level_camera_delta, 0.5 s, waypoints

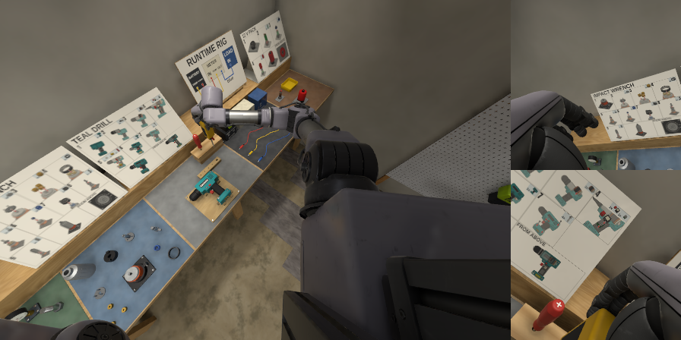R -242 613 560, 1 100 1, -77 0 64, 36, tips 15 22 124, 23 72 125, 5 72 125, -13 72 122, -32 66 109. L -451 225 42, 0 100 0, 99 0 -12, 96, tips 15 12 123, 26 -105 124, 5 -106 125, -16 -106 122, -40 -102 103. Base. Head -83 62. Camera 1723, 0 89 46, 100 0 0

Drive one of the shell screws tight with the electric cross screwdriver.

R507506387499498499486t505543481i498474492m500485495r500493498l500500500 L500500500500500500500 B500500500
